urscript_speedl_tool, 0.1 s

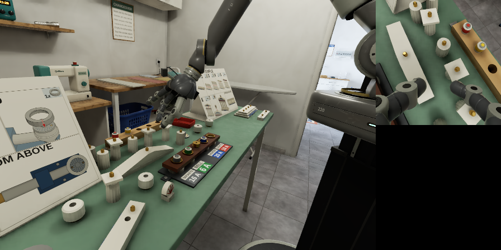R -76 222 656, -50 84 -20, -43 -4 90, 35, tips 0 -30 176, 30 125 157, 0 28 178, -30 125 157. Base. Camera 340, 2 34 94, 100 -7 0

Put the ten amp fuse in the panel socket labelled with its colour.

speedl(in_tool([0.170, 0.100, 0.132, -0.01, 0.09, 0.04]), a=5)
rq_move(197)
set_thumb([0.000, 0.000, 0.000])
set_index([0.000, 0.000, 0.000])
set_middle([0.000, 0.000, 0.000])
set_ring([0.000, 0.000, 0.000])
set_base([0.000, 0.000, 0.00])
